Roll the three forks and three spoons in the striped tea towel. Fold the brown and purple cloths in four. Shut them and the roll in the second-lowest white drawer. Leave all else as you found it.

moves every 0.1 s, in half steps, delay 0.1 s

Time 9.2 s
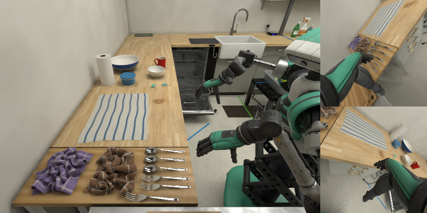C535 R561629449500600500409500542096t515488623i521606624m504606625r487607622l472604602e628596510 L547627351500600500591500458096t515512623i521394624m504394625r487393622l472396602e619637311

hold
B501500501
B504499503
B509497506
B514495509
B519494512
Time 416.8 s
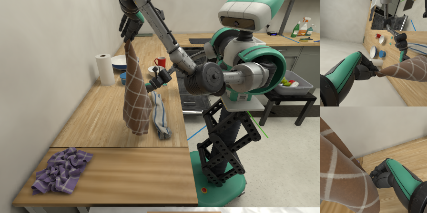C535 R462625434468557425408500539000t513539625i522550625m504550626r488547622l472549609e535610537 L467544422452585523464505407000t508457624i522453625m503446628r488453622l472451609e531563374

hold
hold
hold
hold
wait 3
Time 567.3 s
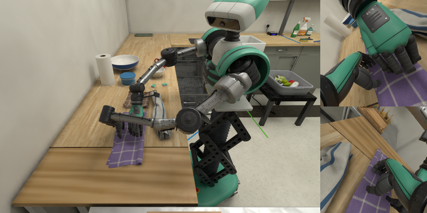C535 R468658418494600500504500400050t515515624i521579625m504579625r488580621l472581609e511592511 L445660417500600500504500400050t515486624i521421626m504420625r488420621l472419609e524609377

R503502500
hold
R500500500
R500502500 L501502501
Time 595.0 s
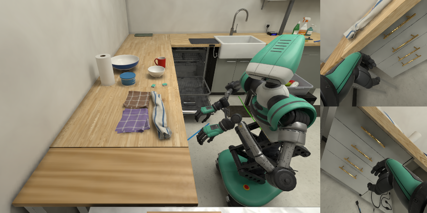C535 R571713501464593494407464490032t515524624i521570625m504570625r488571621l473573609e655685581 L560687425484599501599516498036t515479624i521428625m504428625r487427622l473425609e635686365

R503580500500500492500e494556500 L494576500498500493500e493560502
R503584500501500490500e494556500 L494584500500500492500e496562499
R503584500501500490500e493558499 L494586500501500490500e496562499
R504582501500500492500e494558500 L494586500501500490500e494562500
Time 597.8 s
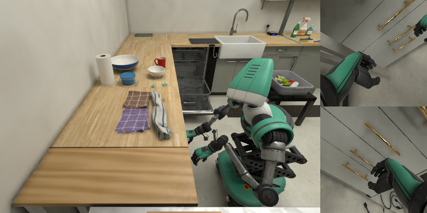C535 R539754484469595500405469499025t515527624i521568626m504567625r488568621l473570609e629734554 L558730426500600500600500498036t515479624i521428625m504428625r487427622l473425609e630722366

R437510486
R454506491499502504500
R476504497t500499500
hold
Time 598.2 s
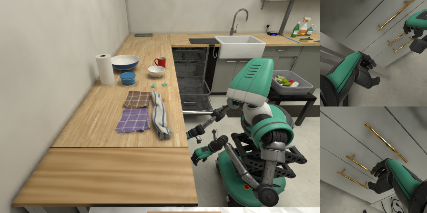C535 R527756481467594500406467501026t515527624i521568626m504567625r488568621l473570609e621734546 L558730426501600500600499498036t515479624i521428625m504428625r487427622l473425609e630722366

hold
hold
hold
R493500499
R486500498
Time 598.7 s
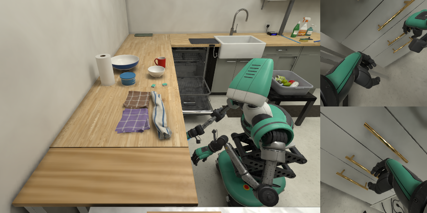C535 R527756481466594500406466501026t515526624i521568626m504567625r488568621l473570609e621734546 L558730426501600500600499498036t515479624i521428625m504428625r487427622l473425609e630722366

R479502497
R473506497501502501500
R470508497
R470508497e478492491
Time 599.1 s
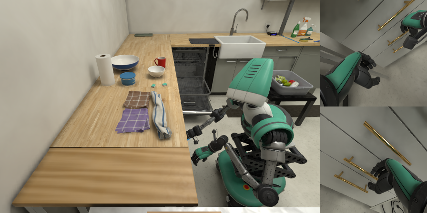C535 R522757481466594501406466502026t515526624i521568626m504567625r488568621l473570609e619733543 L558730426501600500600499498036t515479624i521428625m504428625r487427622l473425609e630722366

R470512497
R472516498
R483520498
R493522499
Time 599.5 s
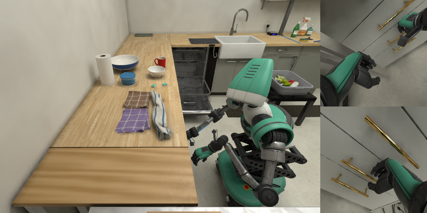C535 R516760480466594501406466502026t515526624i521568626m504567625r488568621l473570609e615732541 L558730426501600500600499498036t515479624i521428625m504428625r487427622l473425609e630722366

R500522500
R500520500
hold
R501506501
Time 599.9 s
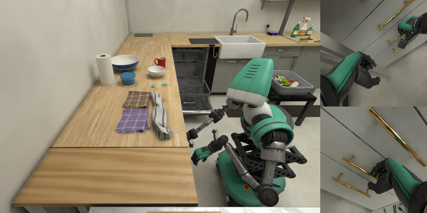C535 R515764480465594501406465502027t515526624i521568626m504568625r488568621l473570609e615733540 L558730426501600500600500498036t515479624i521428625m504428625r487427622l473425609e630722366

Ri500499499
Ri500498499
R501504501t500502500m500500501r500498500l500497500
R499506501t500504500i500500501m500500501r500495500l500495500
Ri500501500m501500500l500495500
R499506501500498497500t500504500m500499499r500501500l500495500
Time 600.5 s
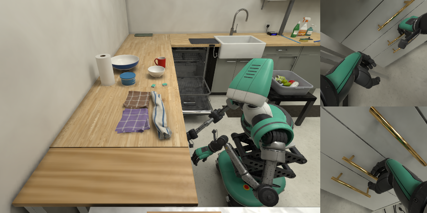C535 R515764480465594501406465502026t515528624i521569625m504569626r488566622l473568610e615733540 L558730426501600500600499498036t515479624i521428625m504428625r487427622l473425609e630722366

R499506501t500503500m500500499l500494500
R499506501t500503500l500494500
Rt500503500l500494500
Rt500503500l500494500
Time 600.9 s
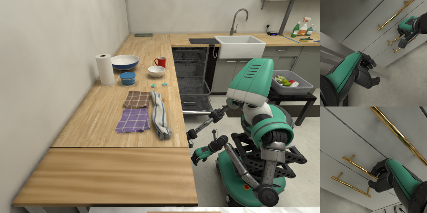C535 R515765480466594501406466501022t515532624i521569625m504569625r488568622l472561610e615732540 L558730426501600500600499498036t515479624i521428625m504428625r487427622l473425609e630722366

Rt500503500l500494500
Rt500503500
Rt500503500
Rt500503500
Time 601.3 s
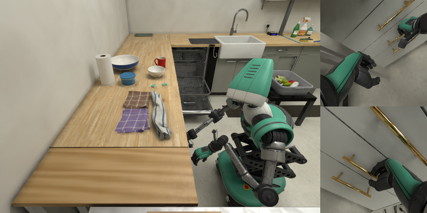C535 R515765480466594501406466501019t515536624i521569625m504569625r488568622l472554610e615732540 L558730426501600500600499498036t515479624i521428625m504428625r487427622l473425609e630722366

Rt500503500
Rt500503500
Rt500503500
Rt500503500
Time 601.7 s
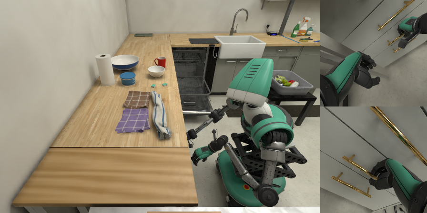C535 R515765480466594501406466501015t515539624i521569625m504569625r488568622l472553610e615732540 L558730426501600500600499498036t515479624i521428625m504428625r487427622l473425609e630722366

Rt500503500
Rt500502499i500498500m500499500l500512500
Rt501511495i500493498m500496499r500498499l500513500
Rt503522489i499487497m500493498r500496499
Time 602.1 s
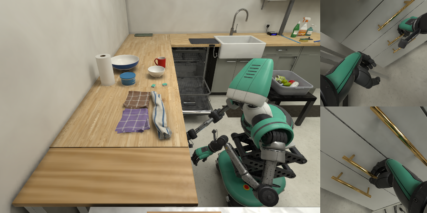C535 R515765480466594501406466501012t515542624i521569625m504569625r488568622l472555610e615732540 L558730426501600500600499498036t515479624i521428625m504428625r487427622l473425609e630722366

Rt504529483i499482494m500491496r500495499
R497500500t504527485m500491497
R494504500
R492508500499502501500r501495499
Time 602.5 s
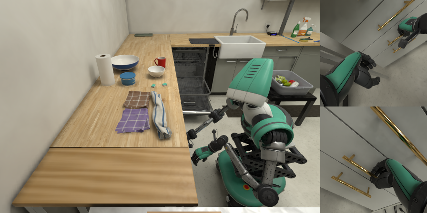C535 R514765480467594501406467501006t516546622i521566625m504567624r487567621l472566610e615732540 L558730426501600500600499498036t515479624i521428625m504428625r487427622l473425609e630722366

R489512500
R487512502t504528484i500485495
R489512500500500500500
hold
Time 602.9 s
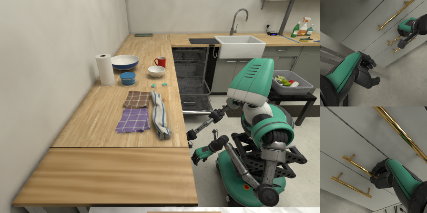C535 R514767480466594501406466501000t516548621i521562623m504563623r488565621l472566610e615732539 L559730426501600500600499498036t515479624i521428625m504428625r487427622l473425609e630722366

Rt503522487i499492497r500497499l501495499
R494486500t504520489i499490497m500499500
hold
Rt504521488m500499500
Rt504523488m500498500r500499500
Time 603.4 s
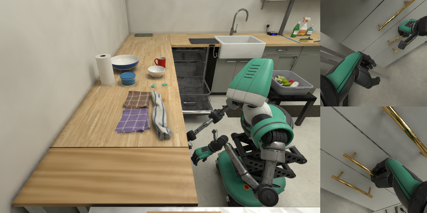C535 R513769480467594501406467501000t515550621i521558623m504559622r488561620l472566609e615732539 L558730426501600500600499498036t515479624i521428625m504428625r487427622l473425609e630722366

Ri500490496
hold
Rt504524487i500489496m500498499r500498500
R497488500t504526485r500499500l501497500
R500488500r500498500
R506488500i499488496
R514488499
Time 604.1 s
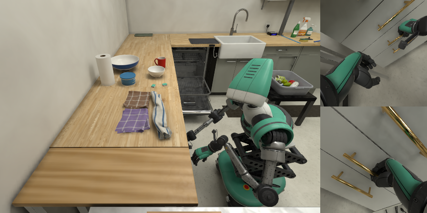C535 R513769480466594500406466501000t515551621i522559623m504558622r488561621l472567610e615733539 L558730426501600500600499498036t515479624i521428625m504428625r487427622l473425609e630722366

R523488499t504525485m501497499r500497499
R533488500
R542486498l500495499
R551486498i498485494
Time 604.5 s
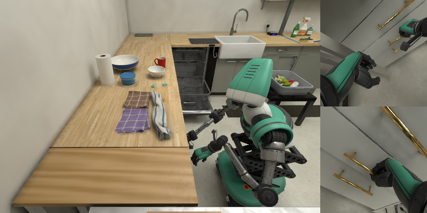C535 R516769480466594500406466501000t516553621i522561624m505559623r488563621l473569610e617733541 L558731425501600500600499498036t515479624i521428625m504428625r487427622l473425609e630722366

R554486498
R551486498
R550486499
R551488498
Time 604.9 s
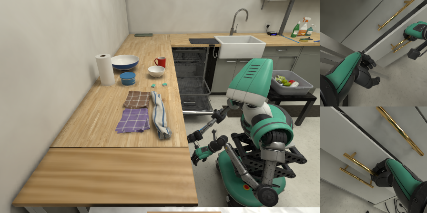C535 R527769480466594500406466501000t515552621i521560624m505559623r488562621l472568610e624736543 L558730426501600500600499498036t515479624i521428625m504428625r487427622l473425609e630722366

R552488499500502503500
R552488499
R551488498499502504500
R551490498500502506500
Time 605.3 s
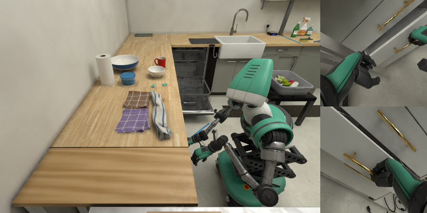C535 R537769480466594501406466501000t515552621i521560624m505559623r488562621l472568610e631737546 L558730426501600500600499498036t515479624i521428625m504428625r487427622l473425609e630722366

R551490498500502506500
R554490498t504525485
R554492498
R551492498500502503500
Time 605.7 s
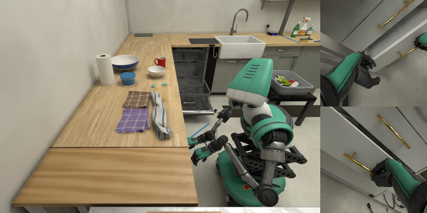C535 R546769480464593501407464501000t515552621i521560624m505559623r488562621l472569610e638738549 L558730426501600500600499498036t515479624i521428625m504428625r487427622l473425609e630722366

R551492498
R551492498
R554494498
R554494498
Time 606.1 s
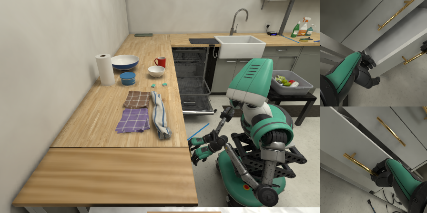C535 R556769479463593501407463501000t515552621i521560624m505559623r488562621l472569610e645739551 L558730426501600500600499498036t515479624i521428625m504428625r487427622l473425609e630722366

R552494496
R552494496
R549496497
R545496498
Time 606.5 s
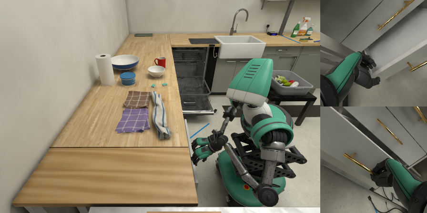C535 R566769479463593501407463501000t515553621i521561624m505559623r488562621l472569610e651738553 L558730426501600500600499498036t515479624i521428625m504428625r487427622l473425609e630722366

R538496497
R532496497
R521496498
Rl501496499
